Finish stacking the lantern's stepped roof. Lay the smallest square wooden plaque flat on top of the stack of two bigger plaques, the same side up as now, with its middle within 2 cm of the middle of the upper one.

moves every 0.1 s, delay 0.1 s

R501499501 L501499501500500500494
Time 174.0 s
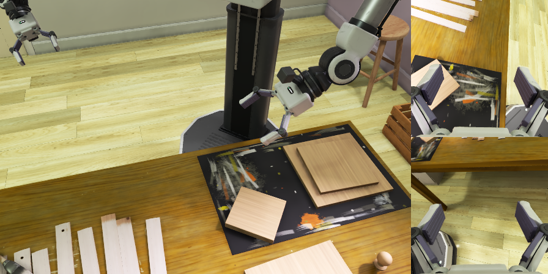C545 R374648480548545425413518455096e383562557 L522640398420556480463480591096e598545443

L500503498498501498500
L499508492495502496486
L497515485492504492500
L497519479489505489490
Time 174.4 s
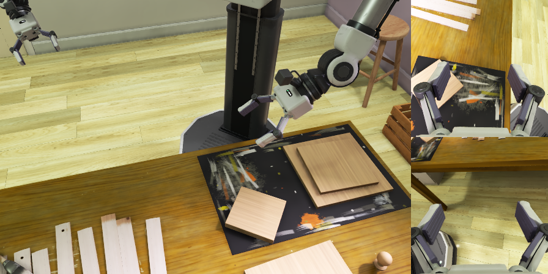C545 R374647480548546425413518455096e383562557 L521642396421558479464485592079e596545442

L497522476487506486500
L499521476486506485490
L500520478487506485500
L501519479488506484491
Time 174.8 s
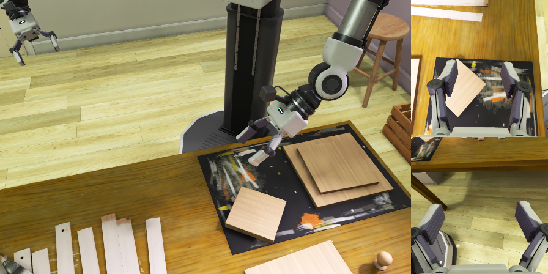C545 R374648480548546425413518455096e383561557 L520650387431568475472506596061e584548438

L500519479489506484500
L500519479490506483490
L500520480491506483500
L500520481491507482491
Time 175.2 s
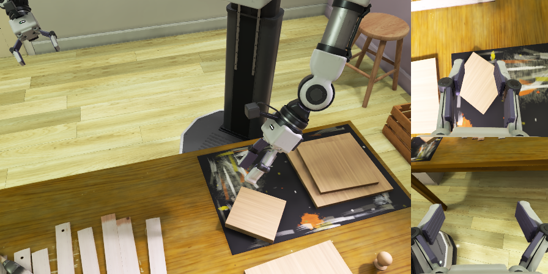C545 R374648480548546425413518455096e383561557 L520658378444578471483524596042e573551436

L500520481491507482500
L500520481491506482491
L500520480490505482500
L500520479489505483490
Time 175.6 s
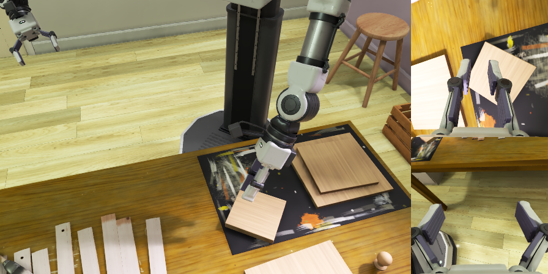C545 R374648480548546425413518455096e383561557 L520666370461586467499536593024e563557435

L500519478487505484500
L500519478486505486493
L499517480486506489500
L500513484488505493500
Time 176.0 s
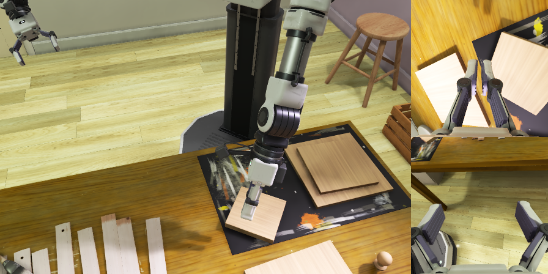C545 R374648480548546425413518455096e383561557 L519674361476586455515549586006e553565434

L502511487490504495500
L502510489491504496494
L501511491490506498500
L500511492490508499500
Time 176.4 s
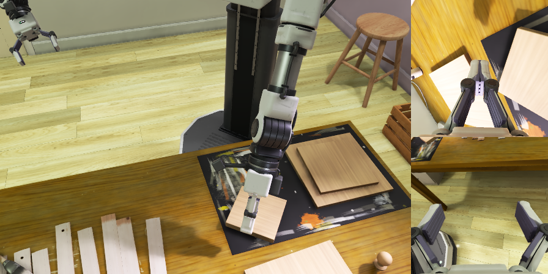C545 R374648480548546425413518455096e383561557 L519678356479581446524558578000e549573433

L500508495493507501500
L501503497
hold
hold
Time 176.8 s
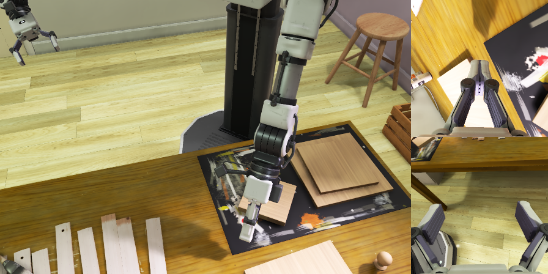C545 R374648480548546425413518455096e383561557 L519681353475577441529564571000e550578432

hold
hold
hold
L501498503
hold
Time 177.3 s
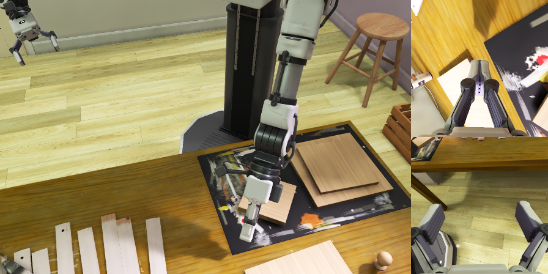C545 R374648480548545425413518455096e383561557 L519681353475577441529564571000e550578432

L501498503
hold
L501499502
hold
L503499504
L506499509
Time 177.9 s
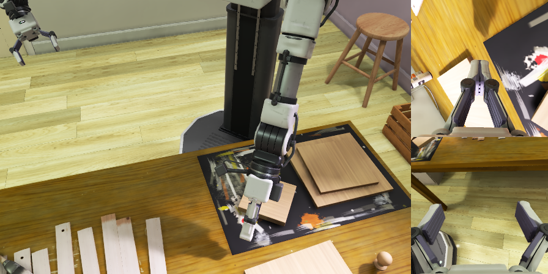C545 R374648480548545425413518455096e383561557 L519681354475577441529564571000e550577432

L512499516
L518499526
L521499529
L518499525
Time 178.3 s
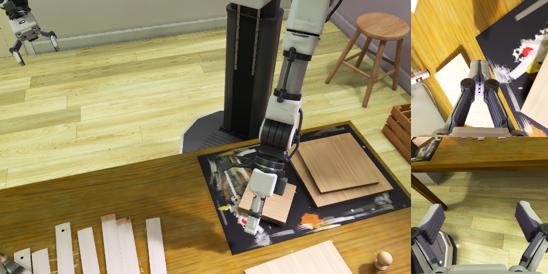C545 R374648480548545425413518455096e383561557 L523681359475577441529564571000e552573432

L513500517500500500500
hold
hold
hold
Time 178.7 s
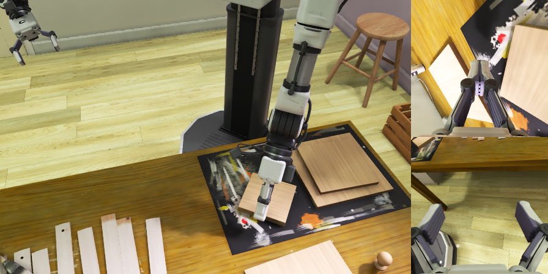C545 R374648480548545425413518455096e383561557 L528681366475576440529564571000e556569432

L501499501
hold
L502504500
L502511498
L503515499
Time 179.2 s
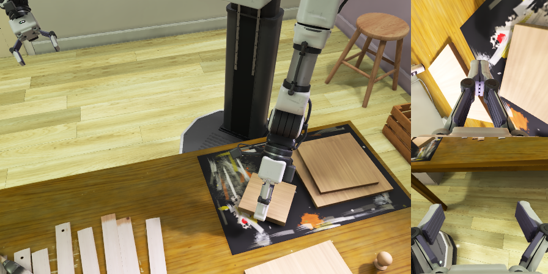C545 R374648480548545425413518455096e383561557 L528681366475577441529564571000e556569432

L504515502
L508509508499497500500
L511504513500494500500
L516500518500489500500
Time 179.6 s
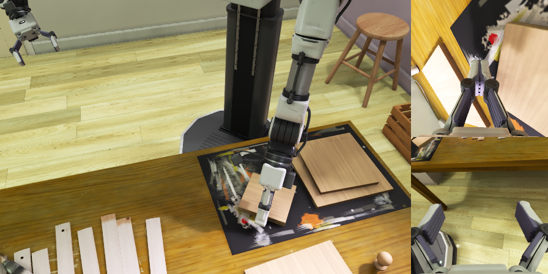C545 R374648480548546425413518455096e383561557 L529687367476577440529564571000e556574431

L519499521500484500500
L522499526500481500500
L522499529500479500500
L520500533500479500500
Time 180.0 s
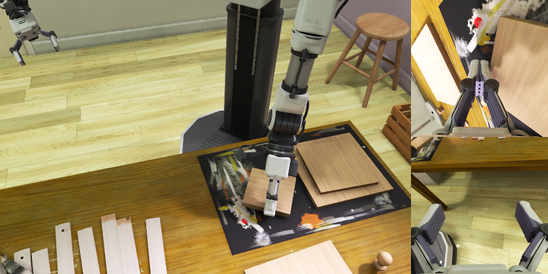C545 R374648480548545425413518455096e383561557 L536687374487576437515564575000e555571432

L518500536500479500500
L513499538500481500500
L510500540500484499500
L504500541500488499500
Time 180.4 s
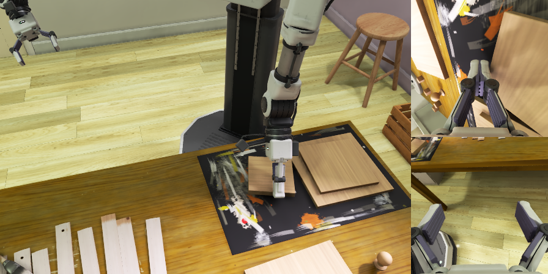C545 R374648480548545425413518455096e383561557 L542687388504576436494565576000e551568434

L500500542500492500500
L496500540
L494500539500500500500
L494500533
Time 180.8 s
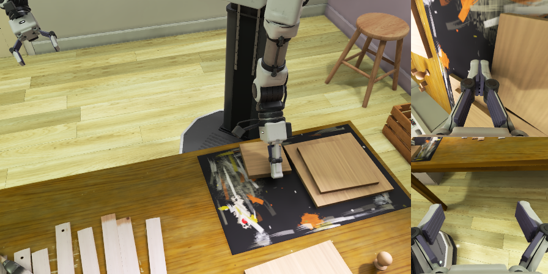C545 R374648480548545425413518455096e383561557 L542687403512576436485565575000e540566438

L495500528501502500500
L497500521501501500500
L499500515
L500500509
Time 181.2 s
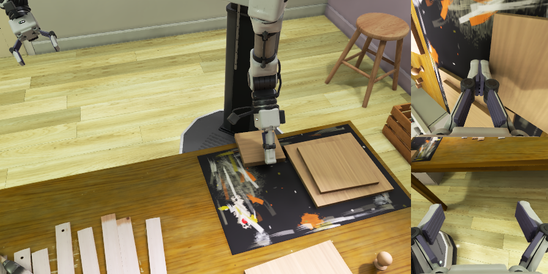C545 R374648480548545425413518455096e383561557 L540686414511576436487564575000e532567442

hold
hold
hold
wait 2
L501500500
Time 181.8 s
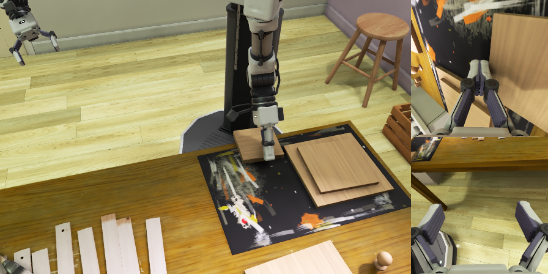C545 R374648480548545425413518455096e383561557 L539687416511577437487564575000e530567443

L501501499
hold
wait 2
R501497501 L501498501
R501493501e500497496 L501493501e500495500
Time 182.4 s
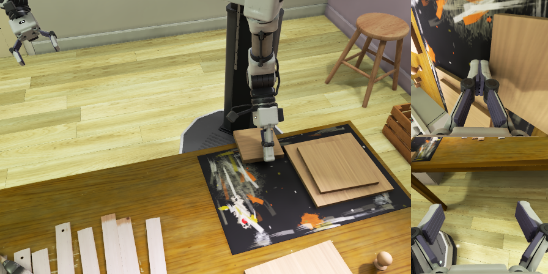C545 R374648480548545425413518455096e383561557 L539687416511577437487564575000e530567442

R502485501e500489496 L501486501e500487500
R502477500e501481496 L502478500e500479500
R502471500e501476498 L502472500e501474501
R502471501e501476498 L502471500e501473501
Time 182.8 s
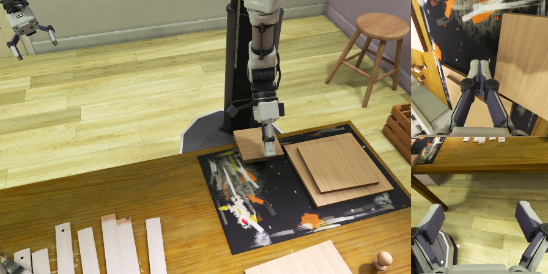C545 R374642480548545425413518455096e383557557 L539681416511577437487564575000e530563442

R502472501e501477498 L501473501e500474501
R501477501e500481496 L501478500e499479500
R501477500e501481496 L501478500e499479500
R501478500e500481496 L501478500e499480500
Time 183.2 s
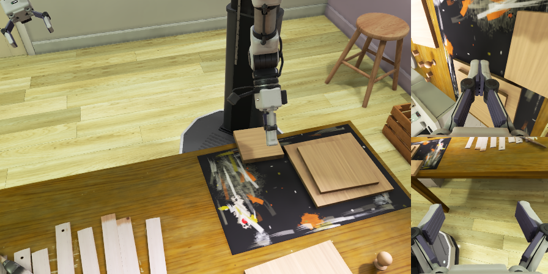C545 R374632480548545425413518455096e383547558 L539671416511577437487564575000e530552443

R502477500e500481496 L501478500e499480500
R502479501e500482495 L501480500e499482499
R502479501e500482495 L502480501e499482499
R502482501e500484493 L502483501e499485498
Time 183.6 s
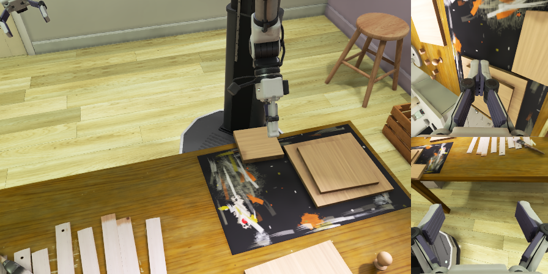C545 R374624480548545425413518455096e383539558 L539663416511577437487564575000e530544443

Re500491493 L502490501
L501496500
R501499500
hold
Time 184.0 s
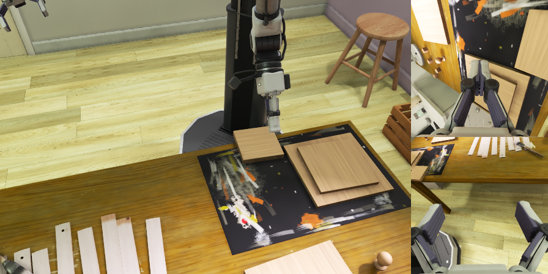C545 R374621480548545425413518455096e383534557 L539659416511577437487564575000e530540442

hold
hold
L500503508498501501510
L498507516496502501516
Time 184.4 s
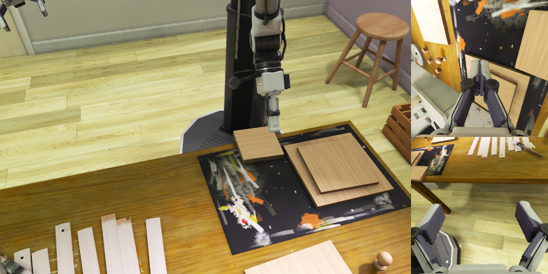C545 R374620480548545425413518455096e383534557 L539659416511576436487564575000e530540442

L496513530492504502500
L493516541489505502518
L491520550487506503500
L490522553486507503515
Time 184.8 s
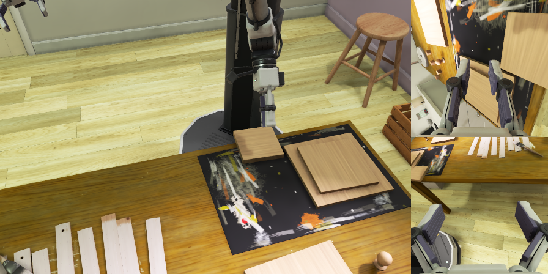C545 R374620480548546425413518455096e383534557 L537664428506569428489572569029e520550447

L491524552486507504500
L493525548486506503517
L495530535487504502500
L497534523488502500512
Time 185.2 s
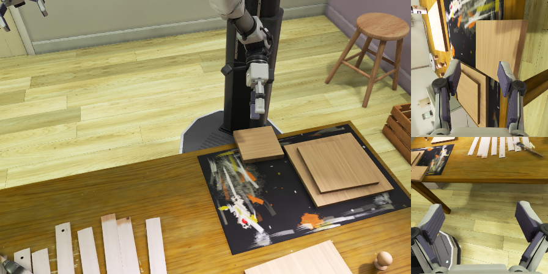C545 R373620480548545425413518455096e383534557 L532674447497555416492583555057e504576462

L500532512491501499500
L501524506494500500500
L502513503497500500500
L501504501
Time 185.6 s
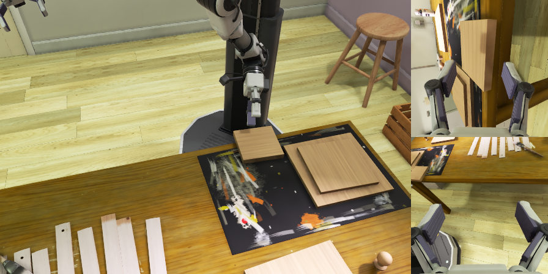C545 R374620480548546425413518455096e383534557 L532685452497545411493589545065e506595468

hold
hold
hold
L498499499500499500500
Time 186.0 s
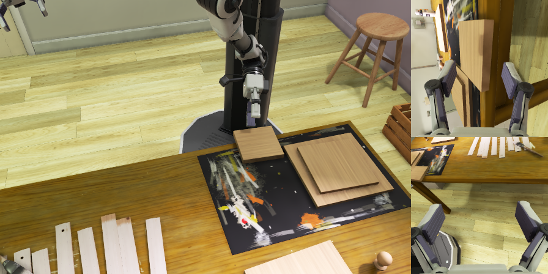C545 R373620480548545425413518455096e383534557 L532685452497545411493589545065e506596468

L493499498500498500497
L490498497500498500500
L491498497500498500500
L495498497
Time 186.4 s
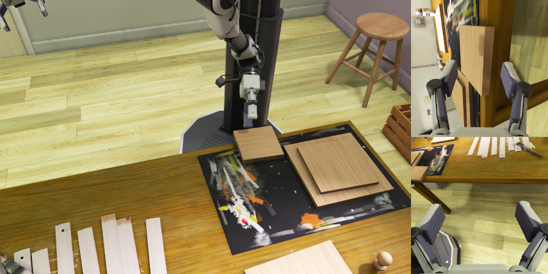C545 R373620480548545425413518455096e383534557 L529685451498545411492589545062e504594469

hold
hold
hold
hold
hold
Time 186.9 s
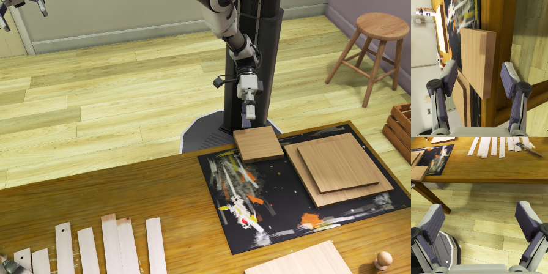C545 R374620480548545425413518455096e383534557 L528685450499545410492589544062e503593470

hold
L501503495
L501506489500500500497
L502509483
L502510481
L502509481
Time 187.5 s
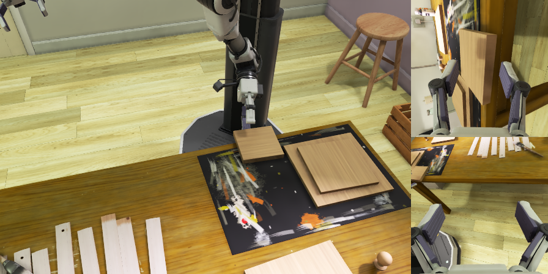C545 R373620480548545425413518455096e383534557 L528687447499544410492589544059e505594467

L501505482500501501496
L501496489
L501487496500500500490
L502479500
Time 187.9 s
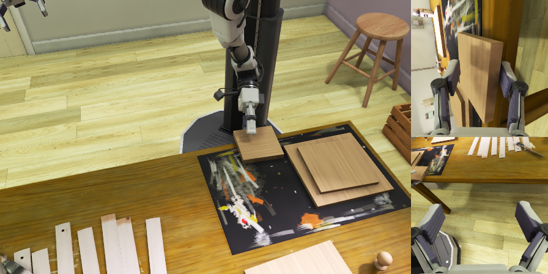C545 R374620480548545425413518455096e383534557 L528689440498544410492589544055e510594463

L502476500500500500491
L501478499
L501482498
L502489498
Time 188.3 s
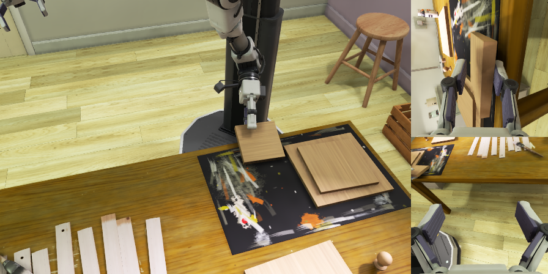C545 R373620480548545425413518455096e383534557 L528681440498545411492589545037e507587462

hold
hold
L501500501500500500463
hold
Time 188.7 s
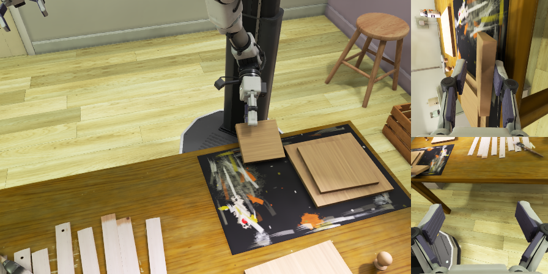C545 R374620480548545425413518455096e383534557 L528678439499545411492589545037e506584462

hold
hold
hold
hold
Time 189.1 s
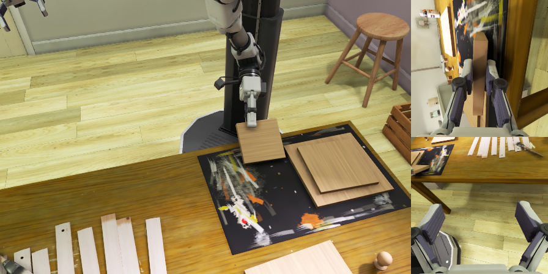C545 R373620480548545425413518455096e383534557 L528679439499545411492589545016e506584462

L504493499499500500500
L508486498
L517479497498499500500
L526475495497499500500
L537480492497499500500
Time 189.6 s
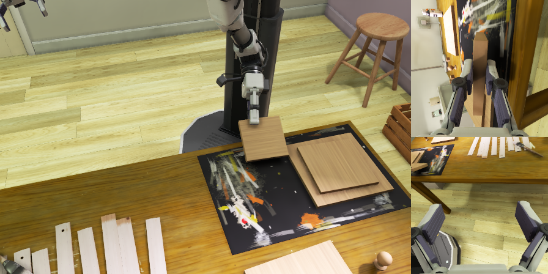C545 R373620480548545425413518455096e383534557 L531674439499544410492589544016e506582460

L545487490497499500500
L552496489497499499500
L554500488497499499500
L555502488497499499500
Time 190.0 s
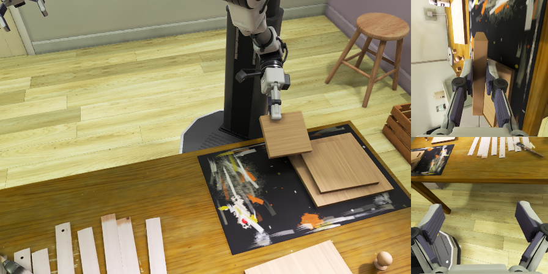C545 R373620480548545425413518455096e383534557 L546669435500541409492591541016e521583448

L554501489497499500500
L552501489497499500500
L548501490
L538501492
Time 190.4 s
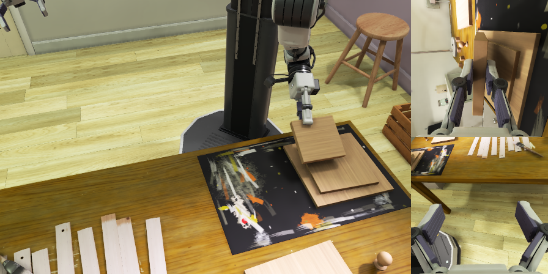C545 R374620480548545425413518455096e383534557 L567669431501538408492592538016e549588436

L526500495499499500500
R501499501 L513499498
hold
hold
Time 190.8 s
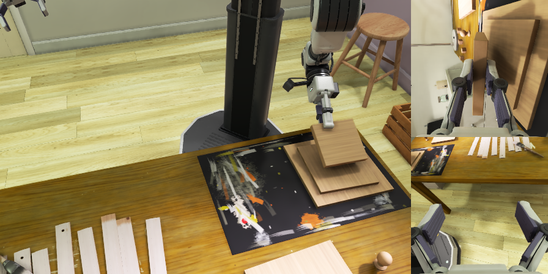C545 R374620480548546425413518455096e383534557 L578670429502537407492593537016e565588433

hold
hold
L500507500
L499514499500501500500
